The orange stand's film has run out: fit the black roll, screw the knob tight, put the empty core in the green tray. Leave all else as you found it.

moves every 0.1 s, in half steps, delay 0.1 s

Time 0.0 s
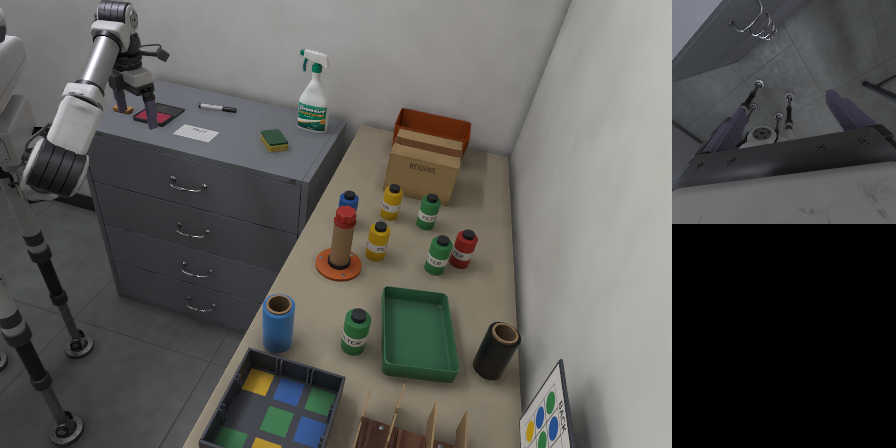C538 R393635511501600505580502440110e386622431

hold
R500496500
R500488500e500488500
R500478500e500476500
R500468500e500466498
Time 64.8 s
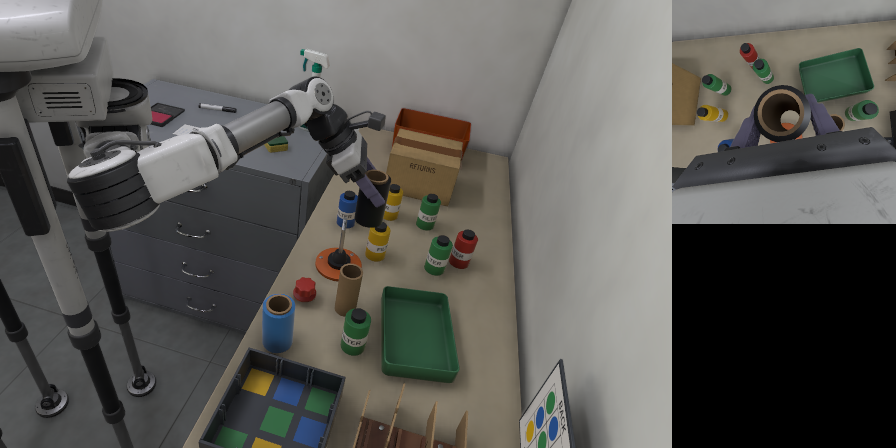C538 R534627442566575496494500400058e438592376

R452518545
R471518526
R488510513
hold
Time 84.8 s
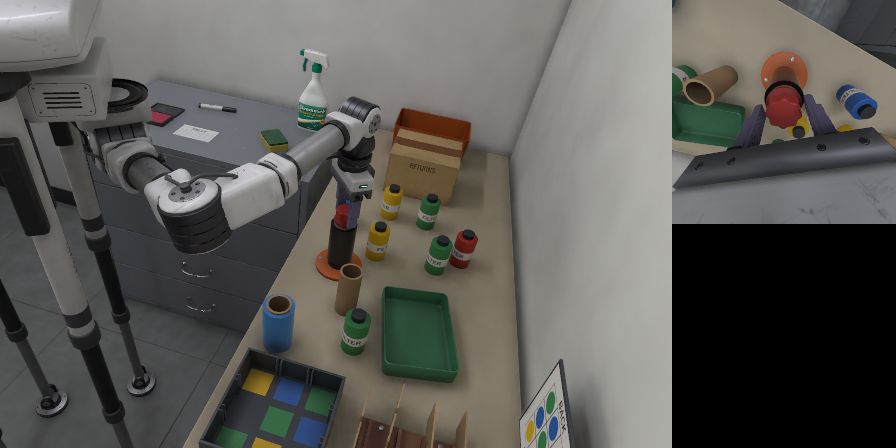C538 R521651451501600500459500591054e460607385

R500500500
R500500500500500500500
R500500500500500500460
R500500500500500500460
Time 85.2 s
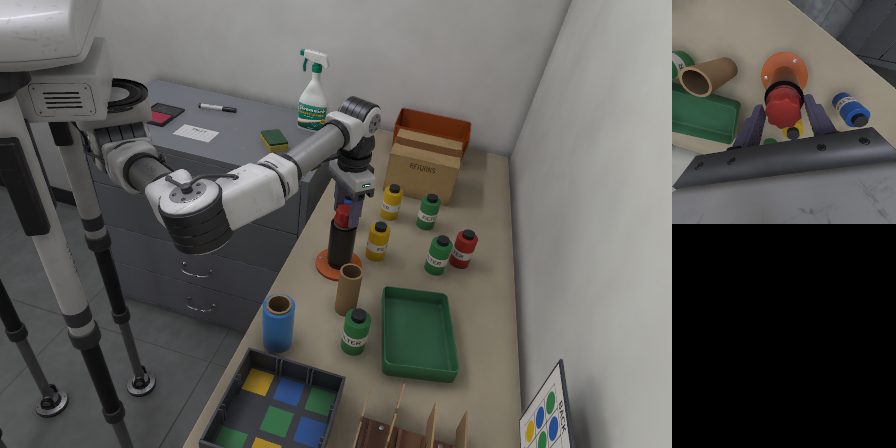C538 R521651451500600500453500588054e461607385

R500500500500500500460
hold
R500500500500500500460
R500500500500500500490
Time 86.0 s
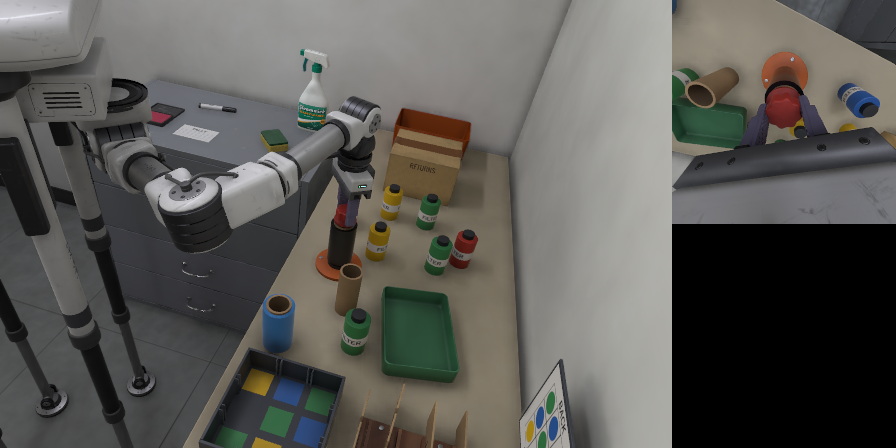C538 R521651451500600500474500597041e460606385

R500500500502610498500
R500500500500614498500
R500500500502614498500
R500500500502612498500
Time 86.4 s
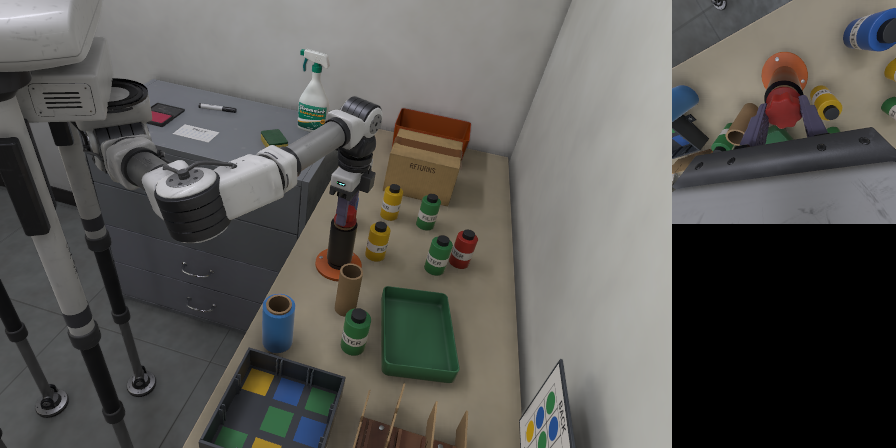C538 R521651451499600500551500586041e460602386

R500500500499612496500
R500500500499614496500
R500500500499614496500
R500500498499614496500
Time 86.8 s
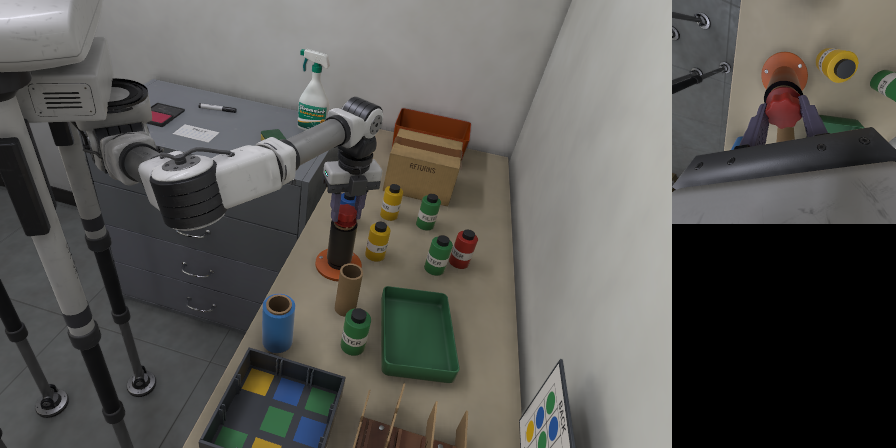C538 R521651451499600500598501520041e458597386

R500500498499612496500
R500500498497612496500
R500500500497614496500e496492501
R500500500497614496500
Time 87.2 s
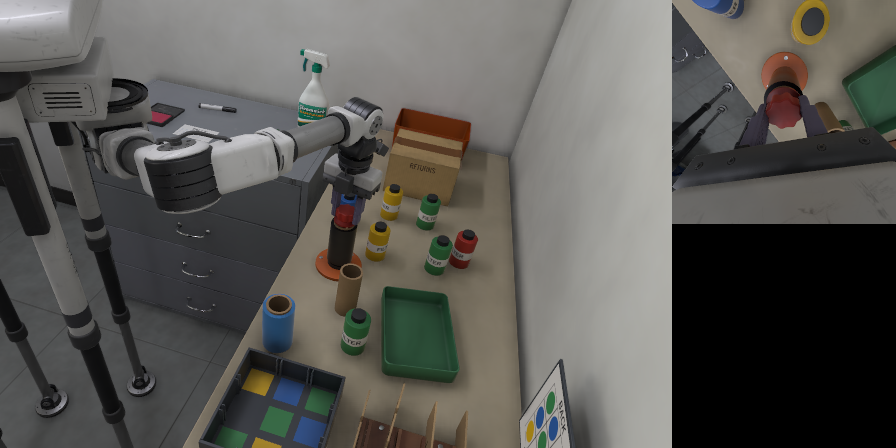C538 R521651451499600501581502442041e457591387

R500500498497614496500e498492502
R500500498495614497500e502502500
R500500498496612499500
R500500498496612499500e500496502
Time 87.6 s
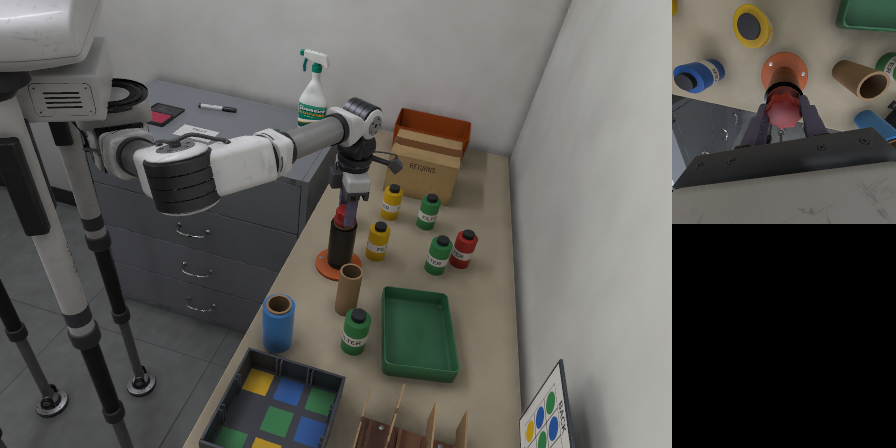C538 R521651451500600502512502401041e457592387

R500500498496614499500e502500502
R500500498496614499500
R500500500496614501500e503496504
R500500498498614500500e503498504
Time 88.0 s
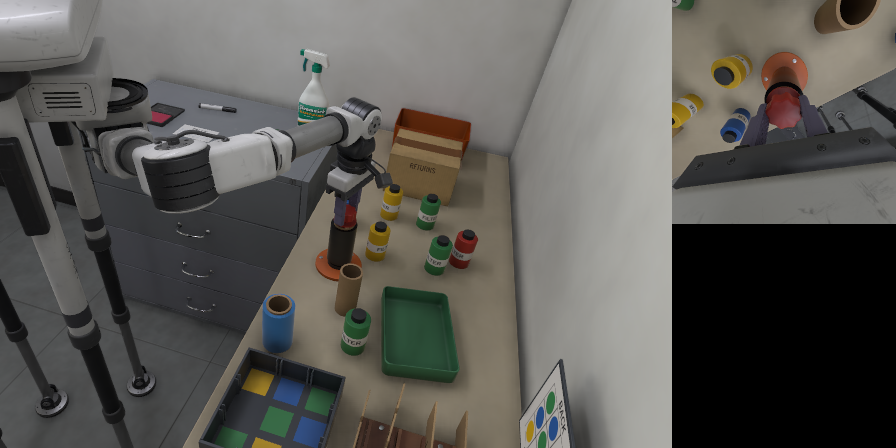C538 R521651451500600502435501424041e456591387

R500500498498612500500e503498504
R500500500498612500500e505502503
R500500500498606500500
R500500500498594500500
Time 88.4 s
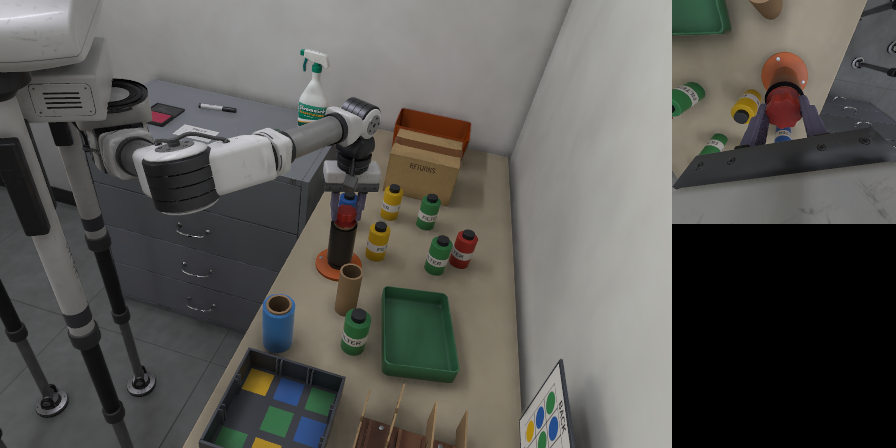C538 R521651451501600501400501496041e456592387

R500500500498566500500e499484506
R500500498498532500500
hold
hold
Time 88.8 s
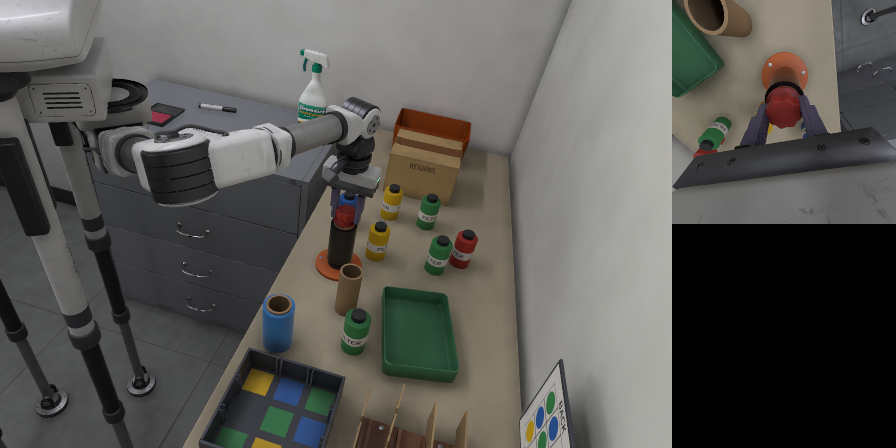C538 R521651451501600500406501535041e456589388

R500500500500498500513
hold
hold
hold
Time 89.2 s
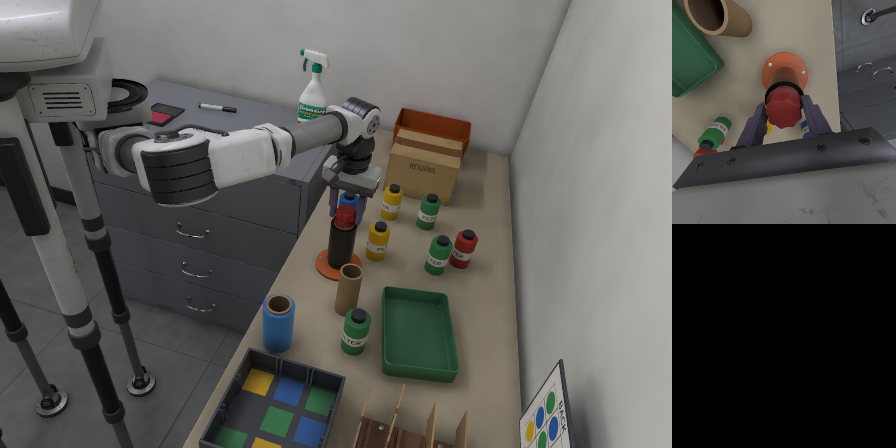C538 R521651451501600500406501534054e456589388

R500500500500496502500
R500500500500472502500
R500500500498442500500
R500500500498414500500
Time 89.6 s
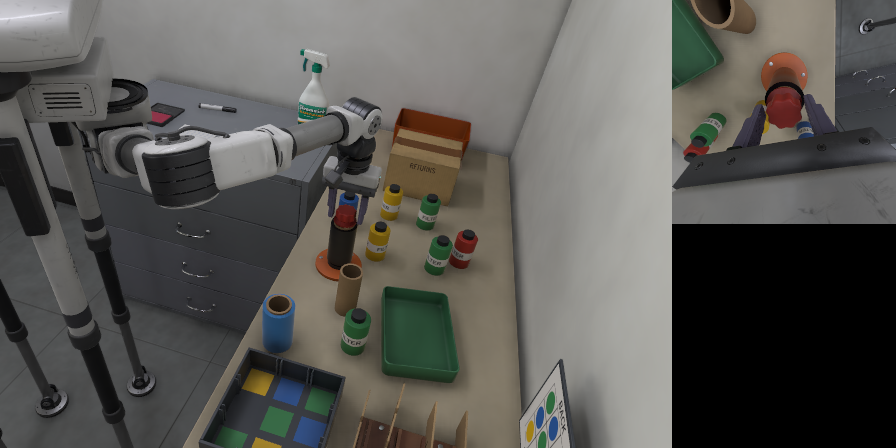C538 R521651451500600500402500521054e456590388

R500500500500398500500
R500500500500390502500
R500500500500386500500
R500502500500386500500
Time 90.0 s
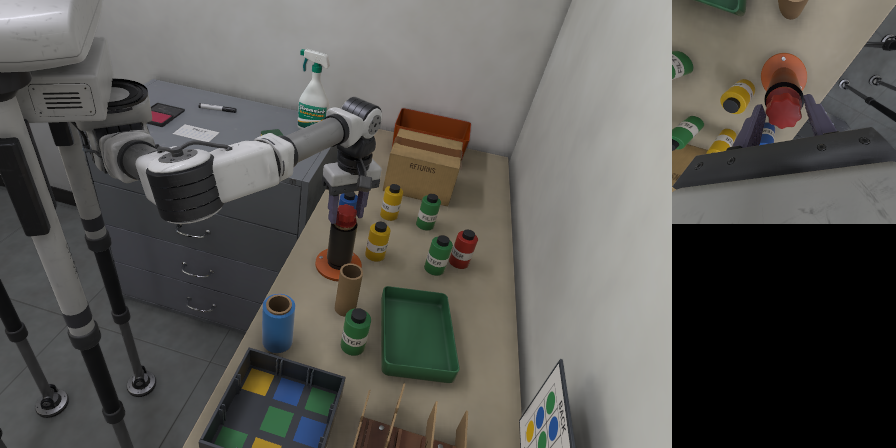C538 R521651451500600500414500449054e458595386

R498500500500388500500
R500500500498388500500e510530498
R500500502498386500500
R500500500500386502500
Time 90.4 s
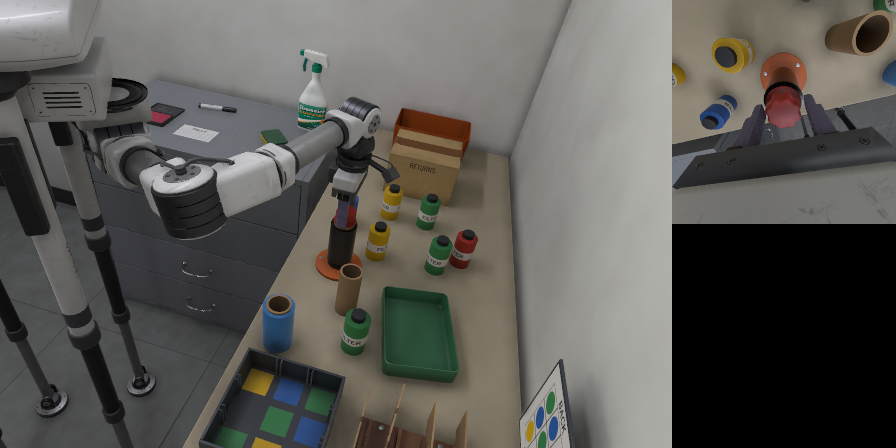C538 R521651451500600500480500402054e459601385

R500500500500388502500
R500500500500388500500
R500500500498386500500
R500500500498386500500
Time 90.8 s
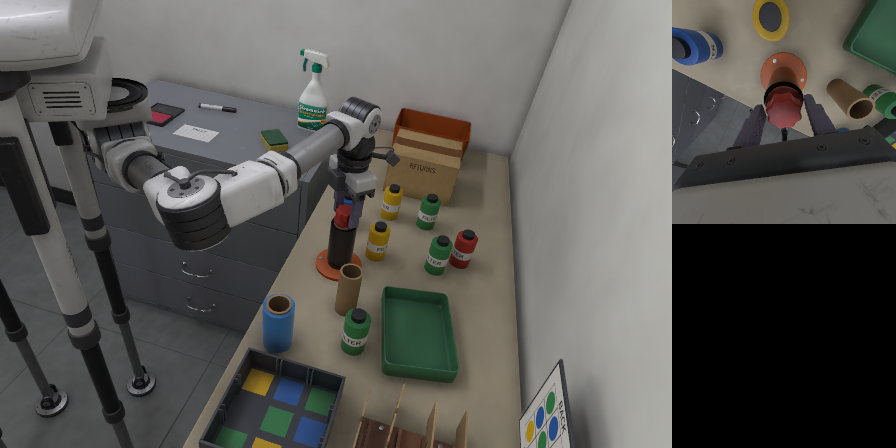C538 R521651451500600500559500419054e460605385

R500500500500388502500e498492500
R500502500500388502500
R500500500500388500500
R500500502500386500500
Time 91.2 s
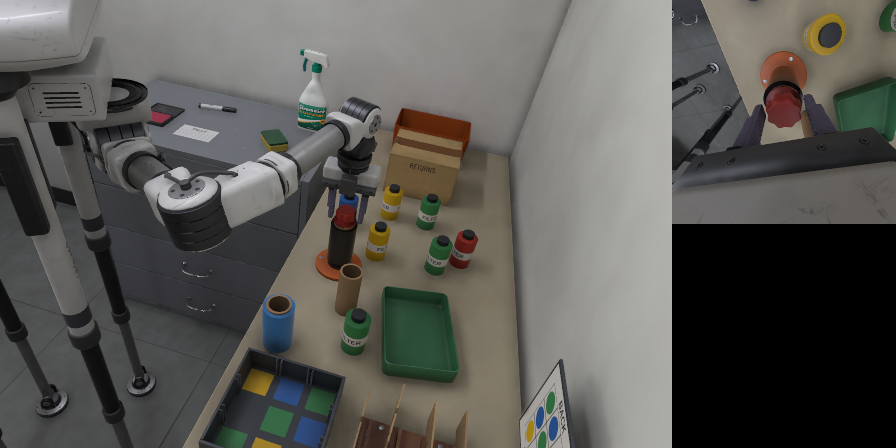C538 R521651451500600500599500489054e460606385

R500500500500386500500e498492500
R500500500498388502500e496480501
R500500498498388502500
R500500500500386502500
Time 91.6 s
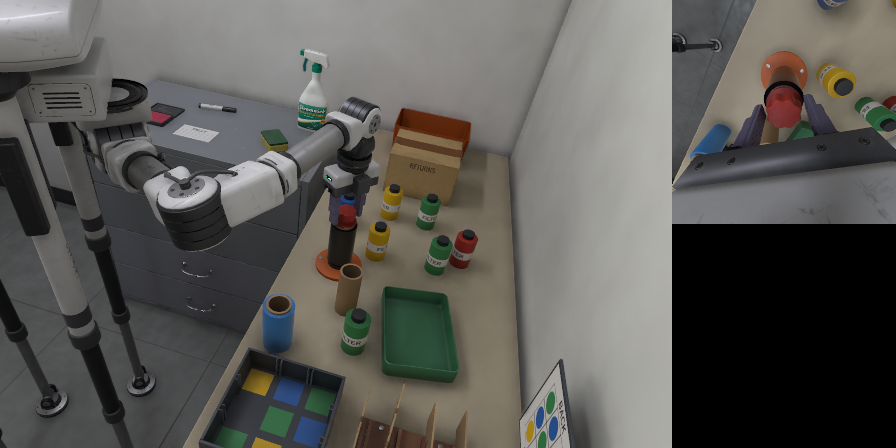C538 R521651451500600500575500566054e460606385

R500500500500386500500e502510500
R500500500500388500500e498484502
R500500500500390500500
R500500500500404500500
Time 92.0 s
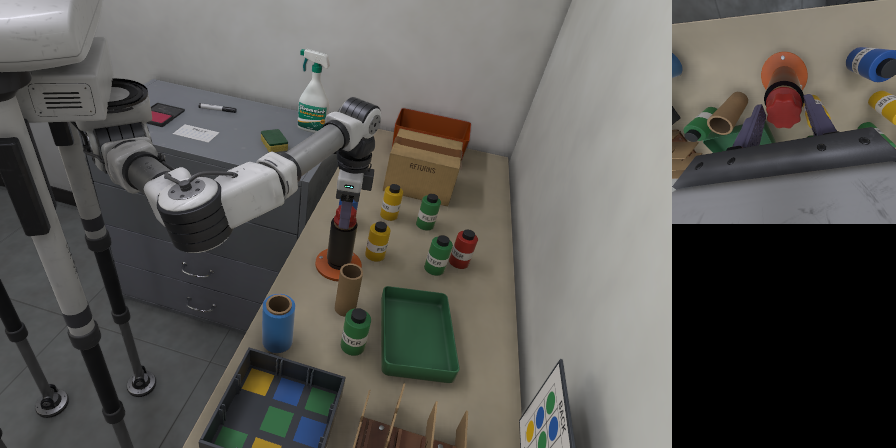C538 R521651451500600500503500600054e460606385

R500500500500424502500
R500500500498458500500
R500500500498486500500
R500500500500498500500
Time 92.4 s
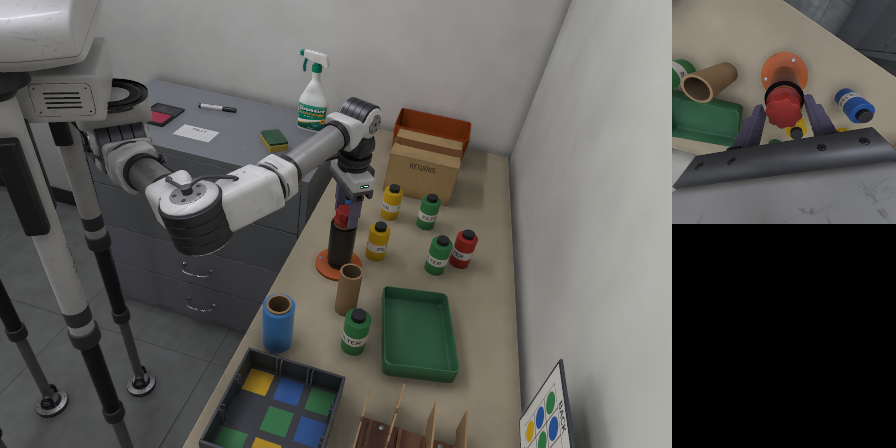C538 R521651451500600500458500591054e461608385

R500500500500500500460
R500500500500500500460
R500500500500500500460
R500500500500500500460
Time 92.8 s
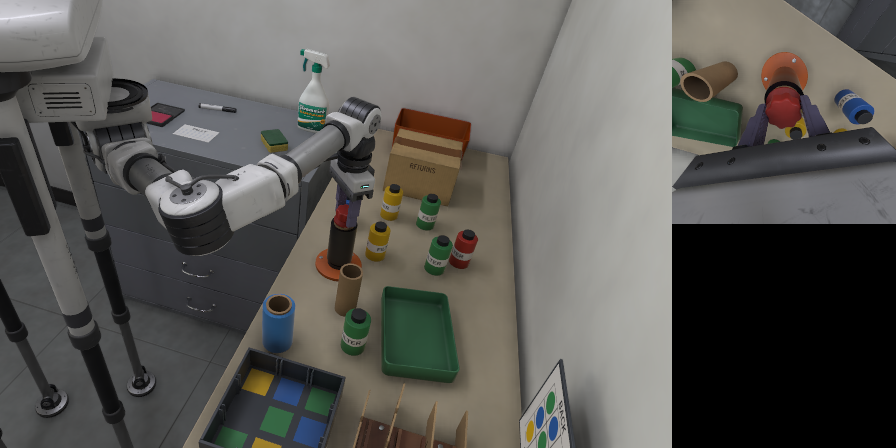C538 R521651451500600500458500591042e461607385

R500500500500506500490
R500500500500528500490
R500500500500556500490
R500500500500584500500
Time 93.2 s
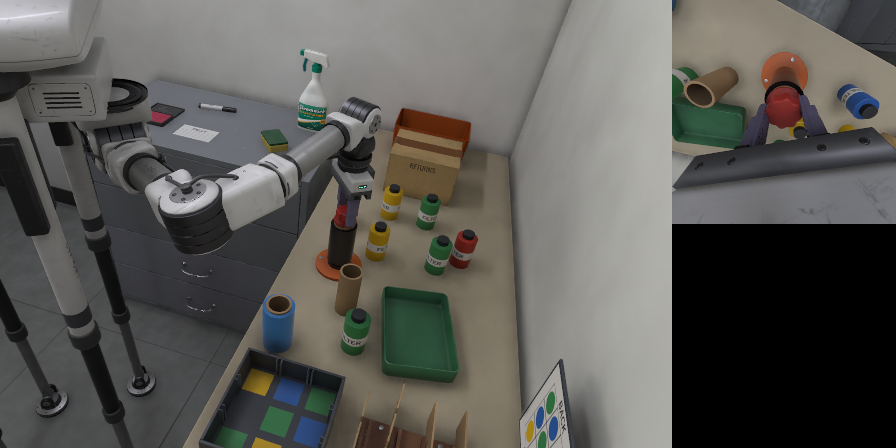C538 R521651451500600500471500596041e461607385

R500500500500602498500
R500500500500612498500
R500500500500614498500
R500500500500614498500
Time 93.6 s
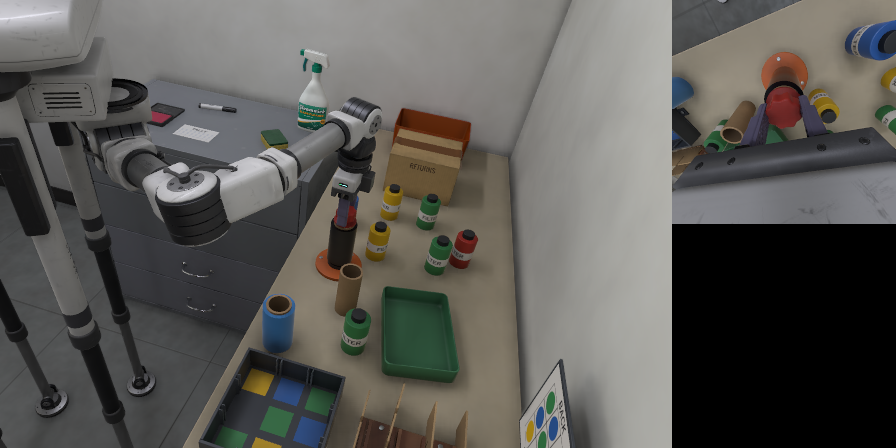C538 R521651451499600500544500590041e460603386

R500500500500612498500
R500500500499612496500
R500500500499614496500
R500500498499614496500
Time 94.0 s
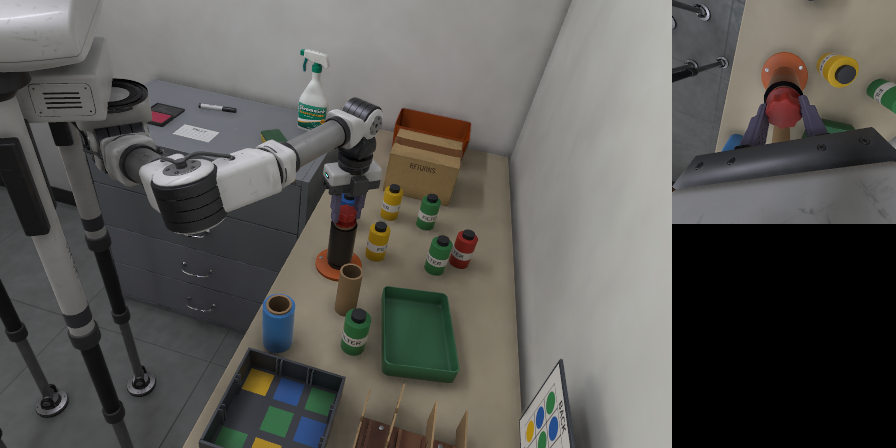C538 R521652451499600501596501529041e459599386

R500500498497614496500
R500500498497614496500
R500500498497612496500
R500500498497612496500e496490501
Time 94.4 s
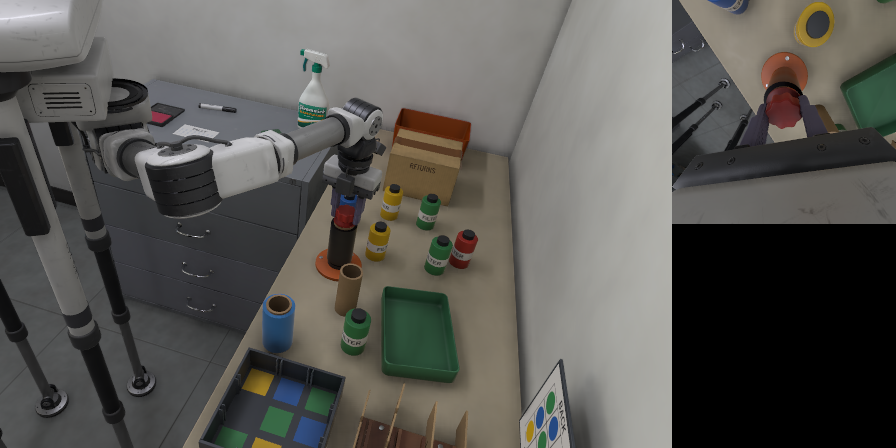C538 R521652451499600501586501448041e457593387

R500500498497614496500
R500500498498614498500e500500500
R500500498498614498500e502504500
R500500498496612499500
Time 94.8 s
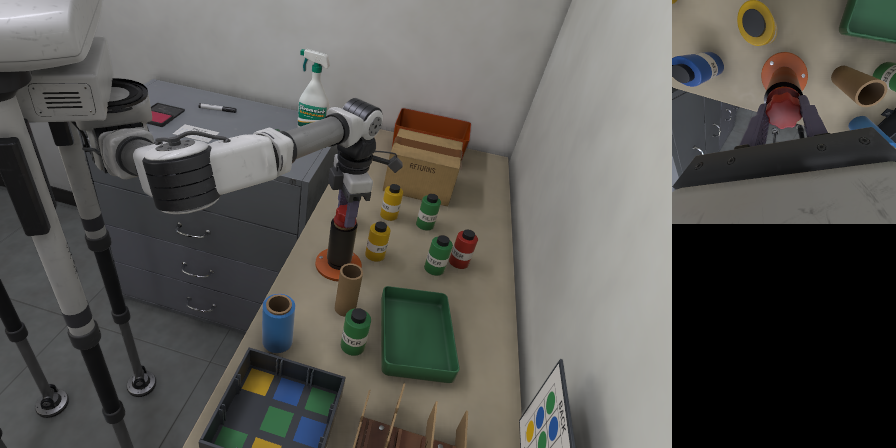C538 R521652451500600502520502402041e457591387

R500500498496612499500e502500502
R500500498498614498500e502504502
R500500498498614500500
R500500500498614500500e503496504
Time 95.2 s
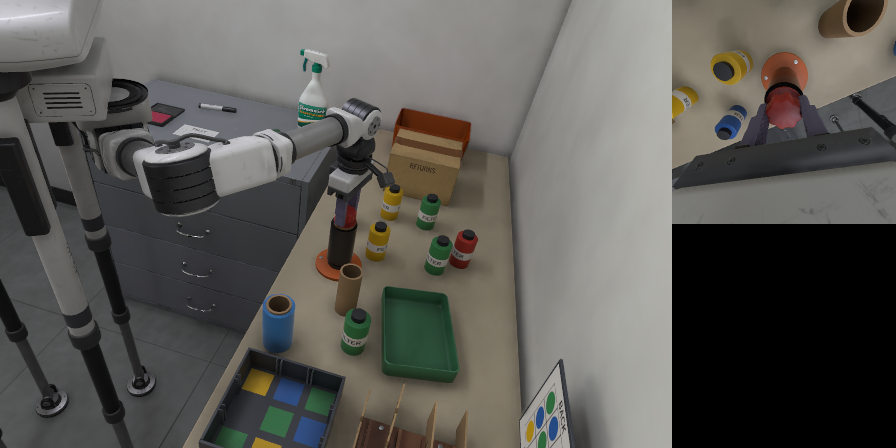C538 R521652451500600502441501419041e456592387

R500500500498614500500e505500503
R500500500498612500500e503494504
R500500500498610500500e504504501
R500500500498596500500
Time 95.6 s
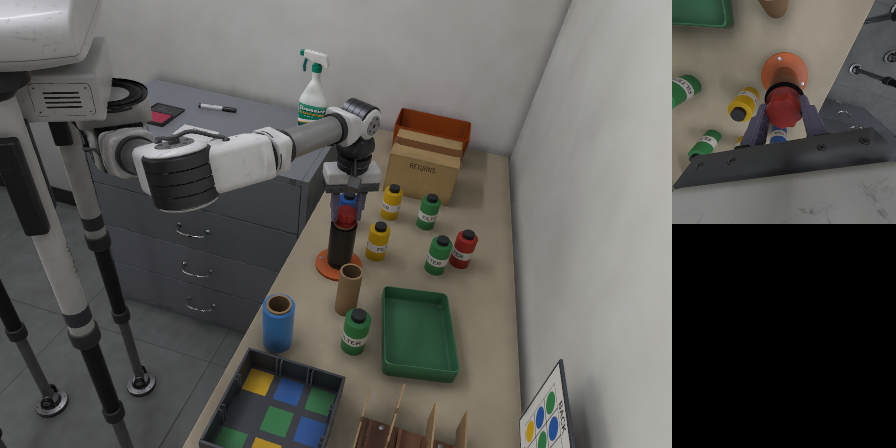C538 R521652451501600501401501489041e456591387

R500500500498574500500
R500500500498542500500
hold
hold
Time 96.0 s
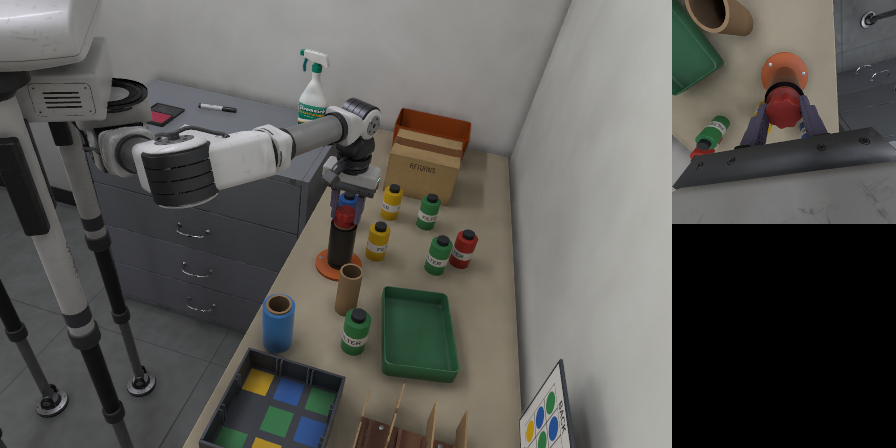C538 R521652451501600500406500533041e456590387

hold
R500500500498500500513
hold
hold
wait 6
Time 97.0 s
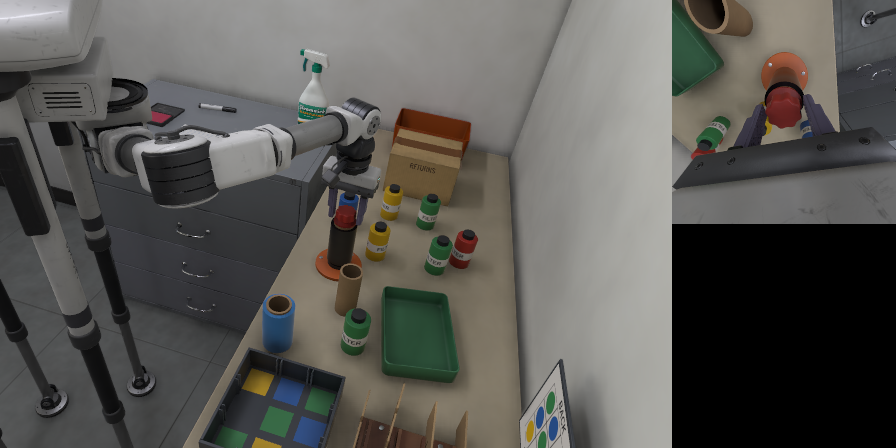C538 R521652451501600500406500533054e456589388

hold
R500500500500484500500
R500500500500458502500
R500500500500428502500e504528491
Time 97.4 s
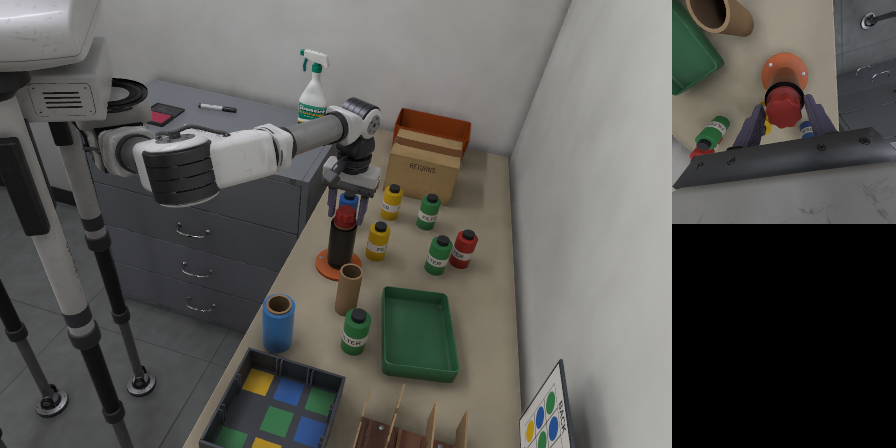C538 R521652451500600500404501529054e456589388

R500500500500404500500
R498502500500392500500
R500500500500388500500
R500500500498388502500
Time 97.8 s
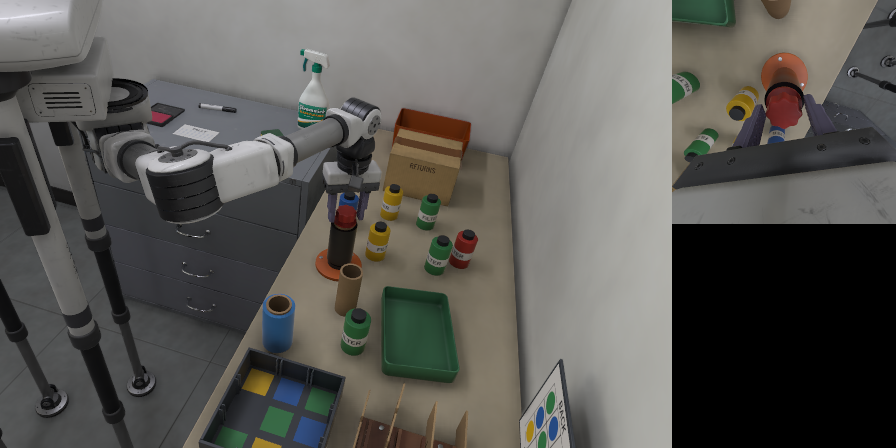C538 R521652451500600500406501466054e458595386

R500500500498388500500
R500500500500386500500
R500500500500386502500
R500500500500388502500e508530498
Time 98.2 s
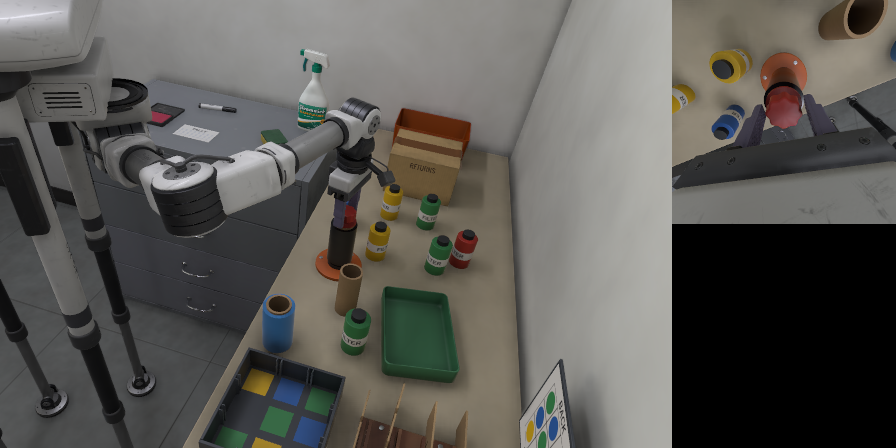C538 R521652451500600500462500408054e459600385

R500500500500388500500
R500500500500386500500
R500500500498386500500
R500502500498388500500
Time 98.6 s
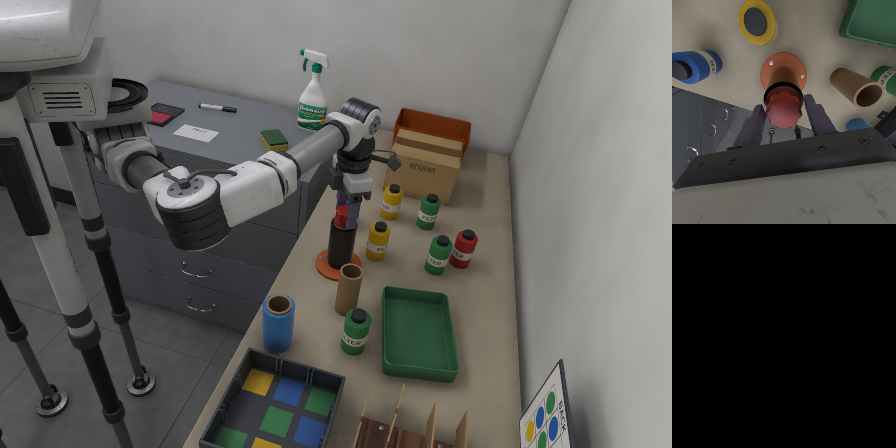C538 R521652451500600500542500409054e460606385

R500500500500388500500e500494502
R500500500500386502500e498490500
R500500500500386502500
R500502500500388502500
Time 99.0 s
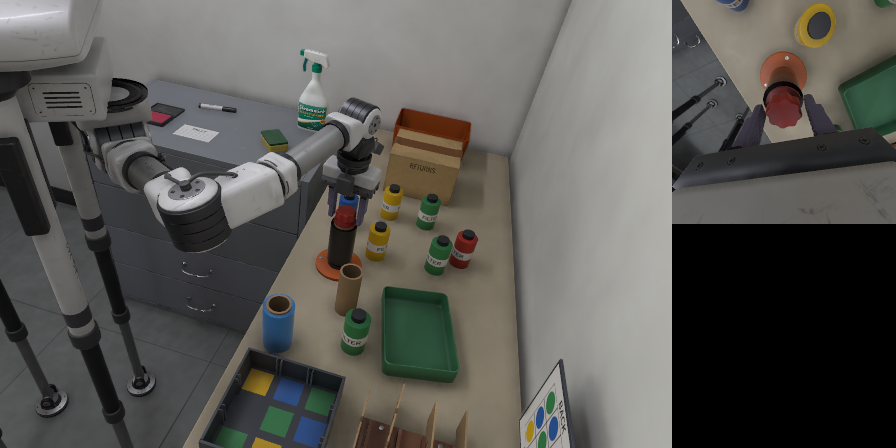C538 R521652451500600500595500470054e460606385

R500500500500388500500e500500500
R500498500500386500500e496482501
R500498500500386500500
R500500500500388500500
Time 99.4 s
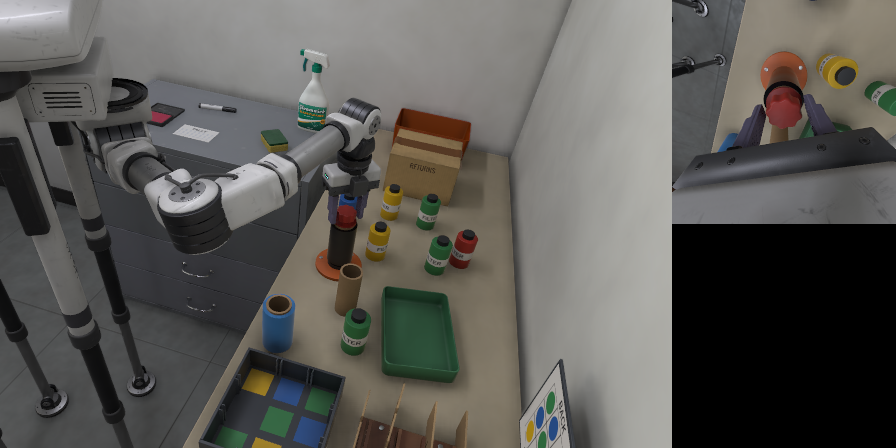C538 R521652451500600500586500550054e460606385

R500502500498388500500
R500500500498386500500e500490502
R500500500498386502500e496484499
R500500500500398502500
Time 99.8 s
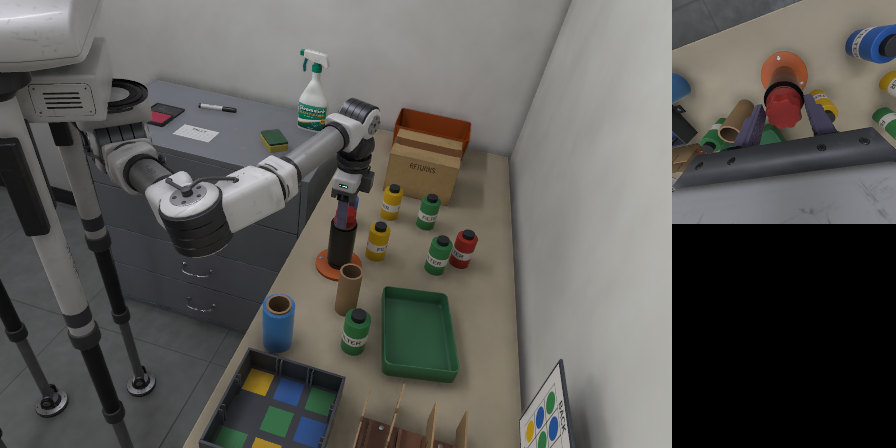C538 R521652451500600500521500598054e460607385

R500502500500414502500
R500500500500440500500
R500498500500472500500
hold
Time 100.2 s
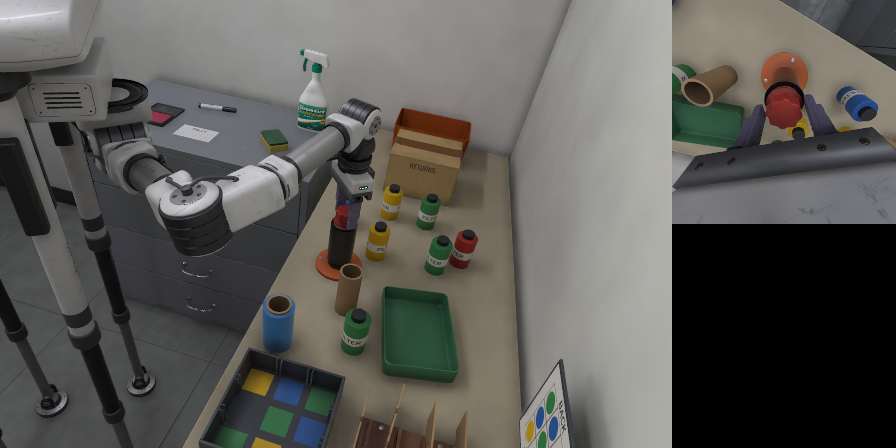C538 R521652451500600500459500591054e461608385

hold
R500500500500500500460
R500500500500500500460
R500500500500500500460
hold
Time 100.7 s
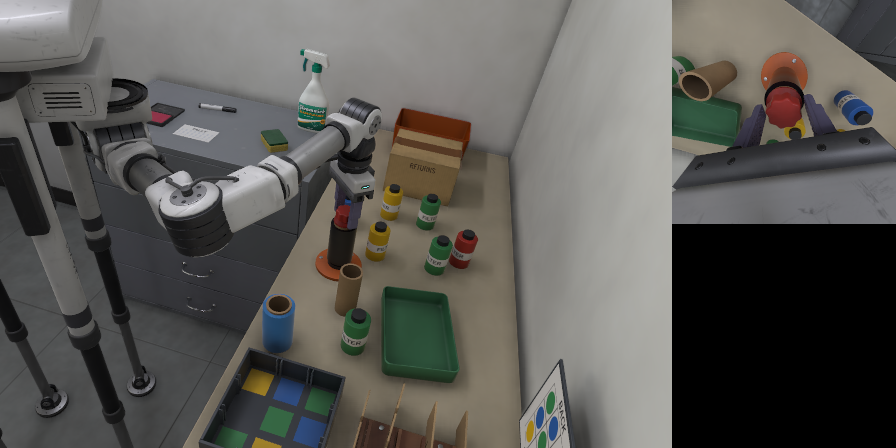C538 R521652451500600500457500590054e461608385

R500500500500500500460
R500500500500500500490
R500500500500516500490
R500502500500544498490
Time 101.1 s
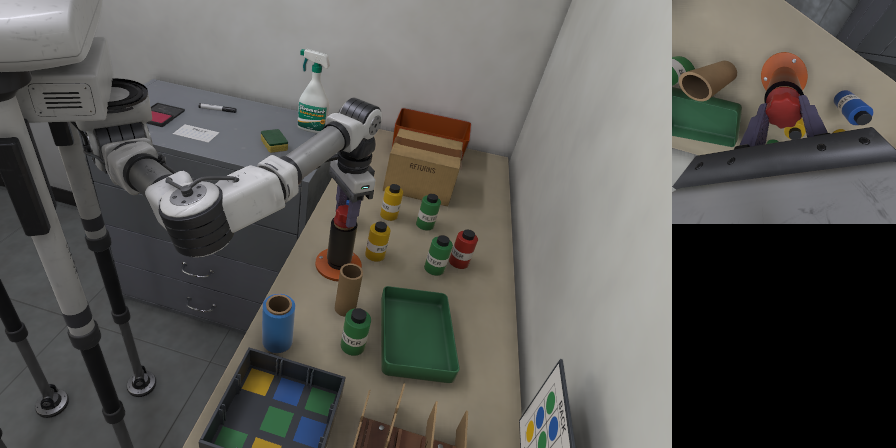C538 R521652451500600500457500590041e461608385

R500502500500572498500
R500502500500596498500
R500502500500608498500
R500502500500612498500
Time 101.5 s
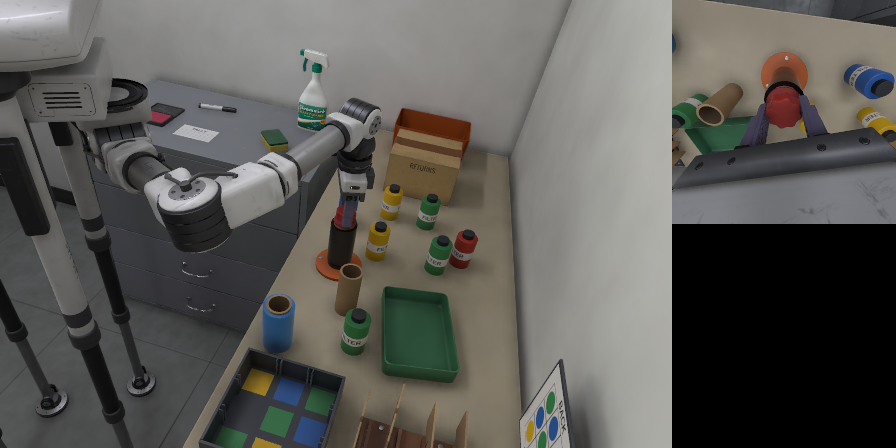C538 R521652451500600500503500600041e460606385

R500502500500614498500
R500502500500614498500
R500502500500614498500
R500502500500614498500
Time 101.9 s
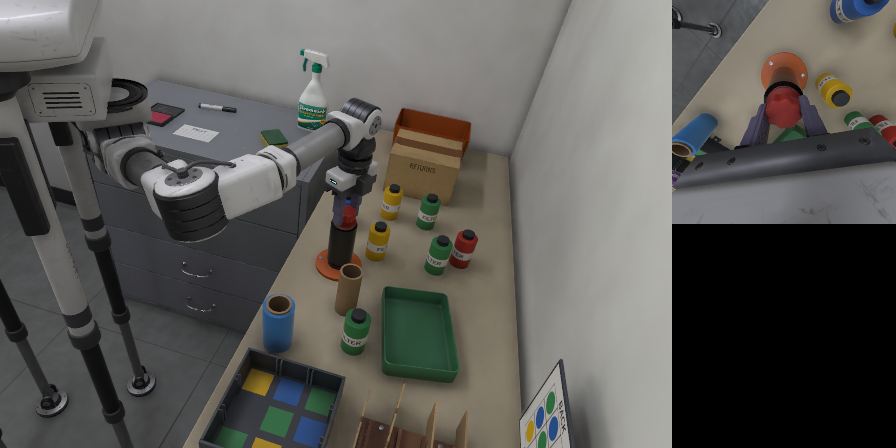C538 R521652451499600501576500565041e459601386

R500502500498612498500
R500502498498612498500
R500502498498614498500
R500502498498614498500
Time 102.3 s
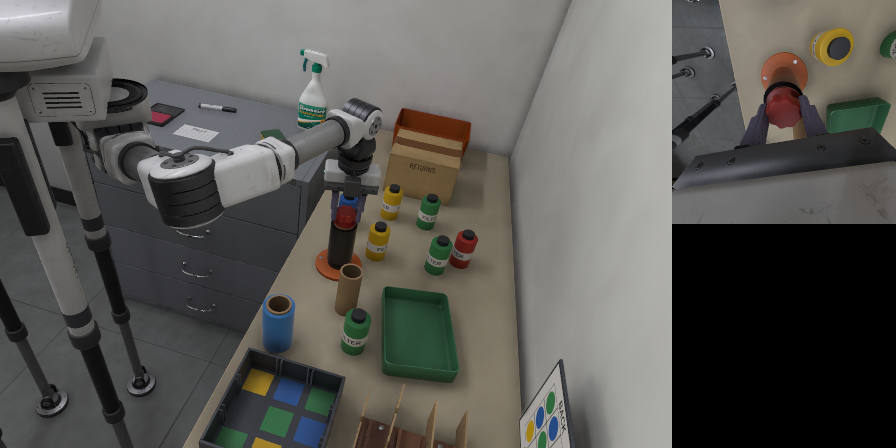C538 R521652451499600501599501488041e458596386

R500502498498614498500
R500502498498612498500e498492502
R500502498498612498500
R500502498498614498500e502504500
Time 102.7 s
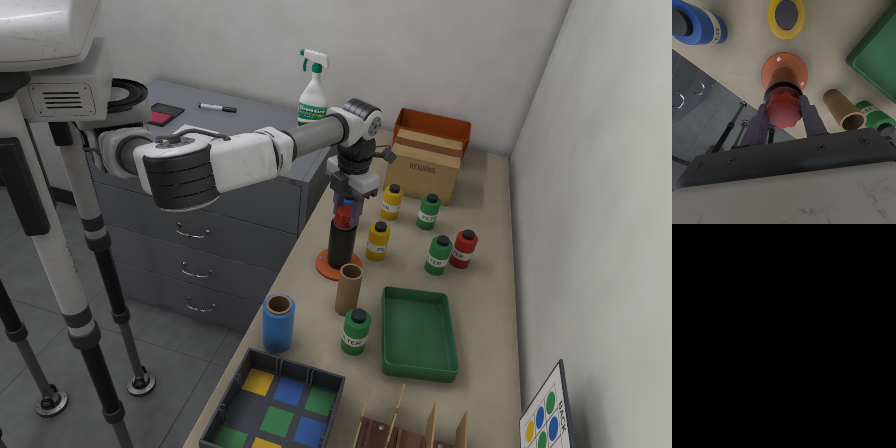C538 R521652451500600501558501419041e457591387

R500502498498614498500e502504500
R500502498498612498500
R500502500498612498500e502502502
R500502498498614498500
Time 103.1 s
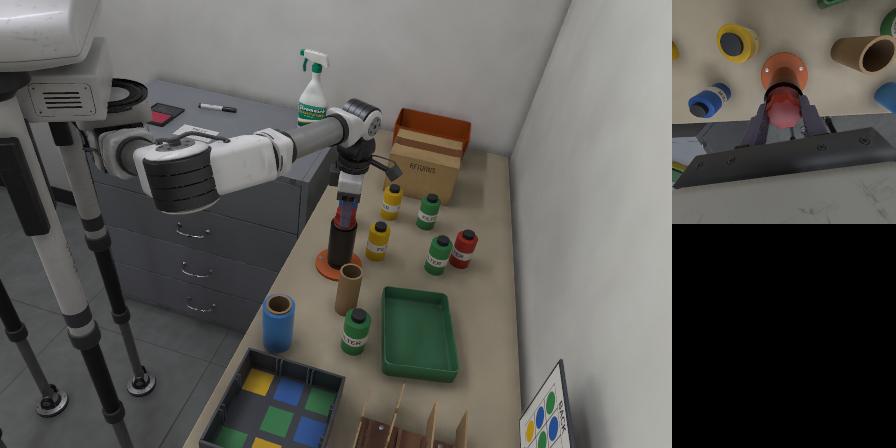C538 R521652451500600501479501402041e456591387

R500502498498614500500e501492504
R500502498498614500500e502504500
R500502500498614500500e502500502
R500502500498612500500
